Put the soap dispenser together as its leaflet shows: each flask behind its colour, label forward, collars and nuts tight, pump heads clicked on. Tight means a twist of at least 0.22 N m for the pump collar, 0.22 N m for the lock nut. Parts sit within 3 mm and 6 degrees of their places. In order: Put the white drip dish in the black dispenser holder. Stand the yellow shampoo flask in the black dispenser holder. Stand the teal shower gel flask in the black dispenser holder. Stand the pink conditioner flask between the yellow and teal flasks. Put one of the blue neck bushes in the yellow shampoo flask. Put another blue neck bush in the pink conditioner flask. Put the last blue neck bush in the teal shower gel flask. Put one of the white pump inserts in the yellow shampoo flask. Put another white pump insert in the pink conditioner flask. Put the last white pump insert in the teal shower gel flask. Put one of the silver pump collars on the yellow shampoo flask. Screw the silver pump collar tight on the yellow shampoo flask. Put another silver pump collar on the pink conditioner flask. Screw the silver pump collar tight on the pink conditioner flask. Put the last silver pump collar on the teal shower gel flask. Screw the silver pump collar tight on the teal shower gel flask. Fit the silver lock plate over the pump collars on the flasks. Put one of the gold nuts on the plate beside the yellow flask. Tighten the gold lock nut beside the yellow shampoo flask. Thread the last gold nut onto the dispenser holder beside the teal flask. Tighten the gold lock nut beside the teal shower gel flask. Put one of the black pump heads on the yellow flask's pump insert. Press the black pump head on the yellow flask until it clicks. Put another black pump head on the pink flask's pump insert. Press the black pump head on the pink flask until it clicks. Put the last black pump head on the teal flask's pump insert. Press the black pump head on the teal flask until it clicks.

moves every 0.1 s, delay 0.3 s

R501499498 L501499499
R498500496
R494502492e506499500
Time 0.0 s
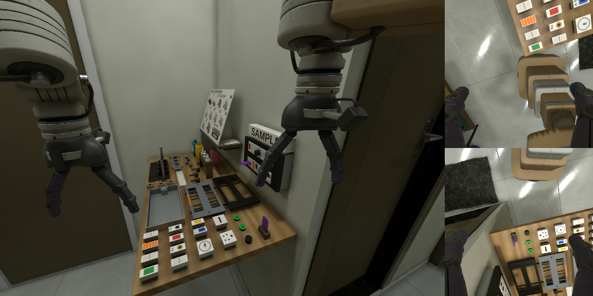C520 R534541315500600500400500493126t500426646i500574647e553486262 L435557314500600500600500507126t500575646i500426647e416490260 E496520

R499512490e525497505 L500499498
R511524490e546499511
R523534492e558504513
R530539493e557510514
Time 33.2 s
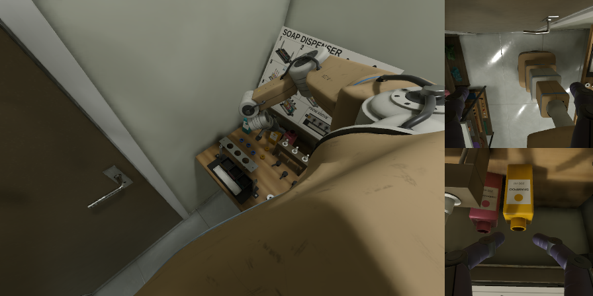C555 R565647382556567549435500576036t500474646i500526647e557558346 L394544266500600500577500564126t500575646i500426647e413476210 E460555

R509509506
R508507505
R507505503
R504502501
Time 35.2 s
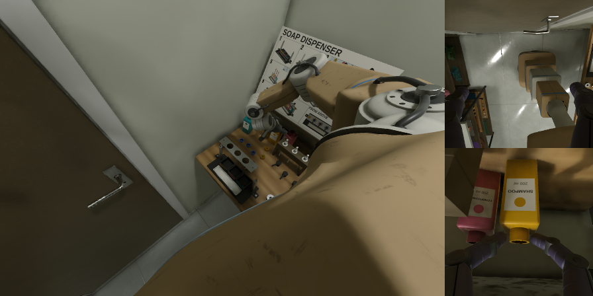C555 R570654387557567548435500576028t500477646i500522647e558561345 L394544266500600500577500564126t500575646i500426647e413476210 E460555

Rt500503499i500494498
Rt500511496i500483493
Rt500518492i500472486
Rt500521490i500470484
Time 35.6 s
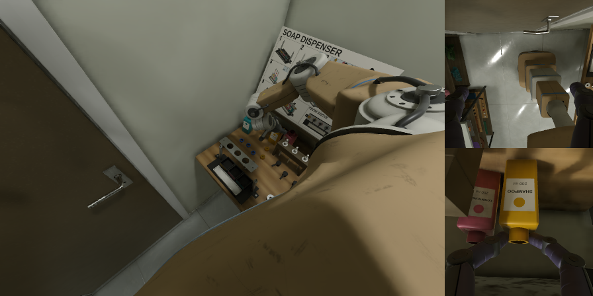C555 R570654387557567548435500576023t500480646i500519647e558561345 L394544266500600500577500564126t500575646i500426647e413476210 E460555

R500497499t500522490i500470485
R499495499500500501500t500521491
R495494500
R489494501
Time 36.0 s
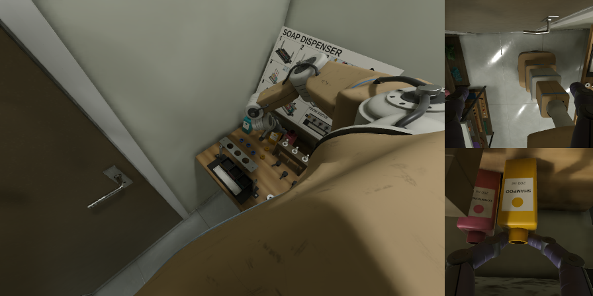C555 R570654387557567548435500576019t500481645i500517646e558561345 L394544266500600500577500564126t500575646i500426647e413476210 E460555

R485496501500502500500
R483497500500503500500
R482497498500503500500
R483498497501504500500
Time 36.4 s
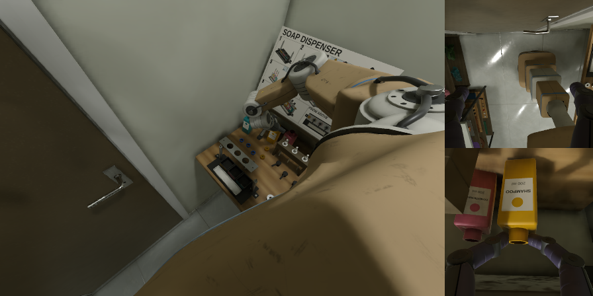C555 R566652388557567547436500577019t500481645i500517646e556561345 L394544266500600500577500564126t500575646i500426647e412476210 E460555

R483498495501504499500
R484498493500504499500
R484498492500504500500
R484498491500504500500
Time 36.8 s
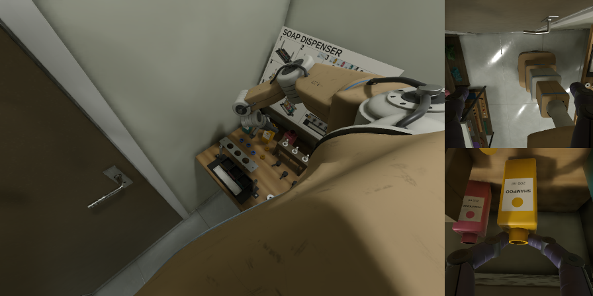C555 R559652387560567544441500580019t500481645i500517646e547563344 L394544266500600500577500564126t500575646i500426647e413476210 E460555

R486498490500504500500
R486498489500503500500
R488499490500502500500e482501496
R491500491e484500497
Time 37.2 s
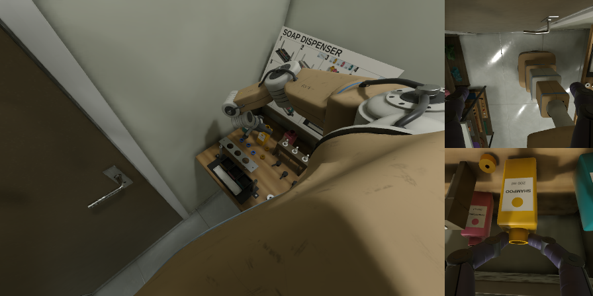C555 R553652385562567541445500583019t500481645i500517646e542565343 L394544266500600500577500564126t500575646i500426647e413476210 E460555

R494500494e489502497
R498501496e493503497
R500501498
hold
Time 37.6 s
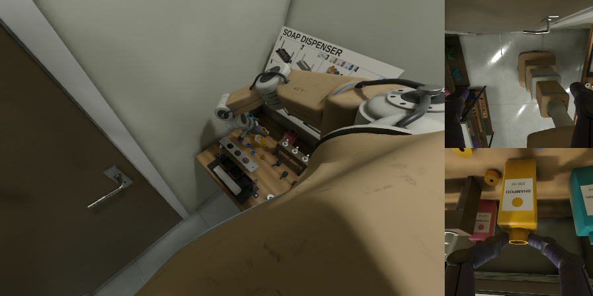C555 R549653381563567539447500585019t500481645i500517646e536565342 L394543266500600500577500564126t500575646i500426647e413476210 E460555

hold
hold
Rt500511496i500484494
Rt500501500i500499500
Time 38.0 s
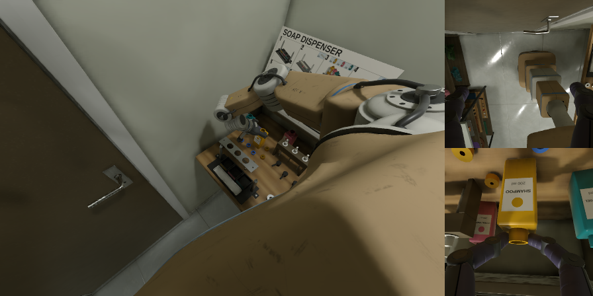C555 R548654381563567539447500585019t500481645i500517646e535566341 L394544266500600500577500564126t500575646i500426647e413476210 E460555

Rt500498500i500502500
Rt500496500i500504500
Rt500489500i500511500
Rt500481500i500520500
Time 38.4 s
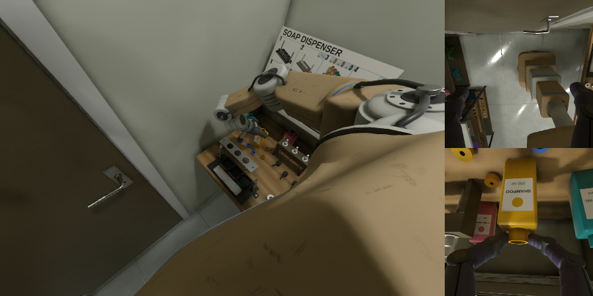C555 R548654381563567539447500585023t500480646i500519646e535566341 L394544266500600500577500564126t500575646i500426647e413476210 E460555

Rt500486500i500516500
Rt500493500i500509500
hold
hold
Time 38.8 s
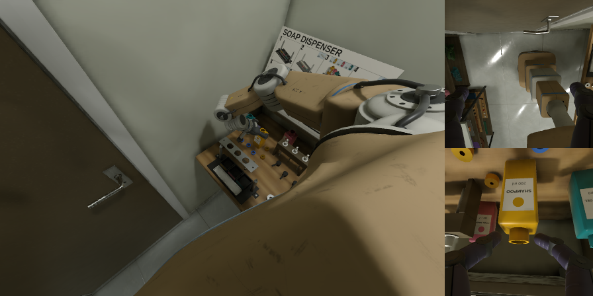C555 R548654381563567539447500585054t500463646i500534647e535566341 L394544266500600500577500564126t500575646i500426647e413476210 E460555

R500494498
R500486498498498500500e499486506
R501484498492493499500e503479509
R502487498484486499500e513477511
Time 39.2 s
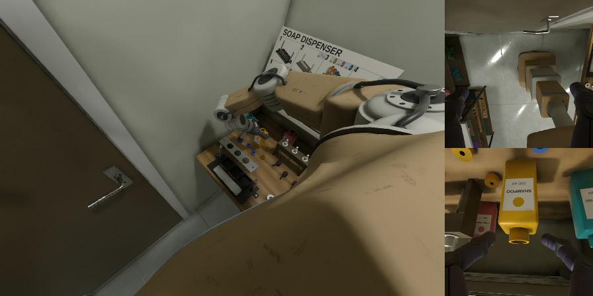C555 R548654381563567539447500585058t500463646i500537646e535566341 L394544266500600500577500564126t500575646i500426647e413476210 E460555

R502491499478480499500
R502493499476476500500
R502493499476475501500
R502492500477473501500
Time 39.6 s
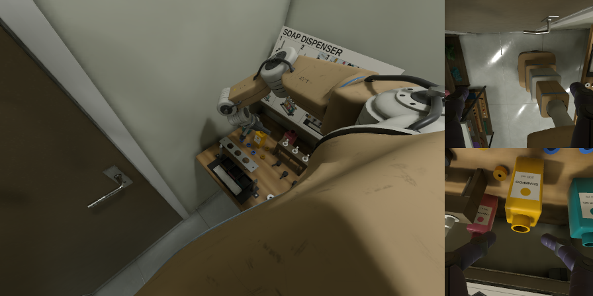C555 R548648381557573537434514574057t500463646i500537646e538558345 L394543266500600500577500564126t500575646i500426647e413476210 E460555

R502492500478472502500
R501492499479472503500
R501494499480471504500
R503497500482470505500
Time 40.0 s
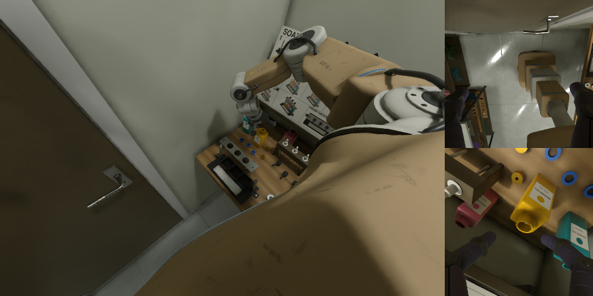C555 R549646381544585529412533534057t500463646i500537646e550549348 L394543266500600500577500564126t500575646i500426647e413476210 E460555

R503500500484469505500e525499496
R503502500485469506500
R502502499487471506500
R501501499491476506500
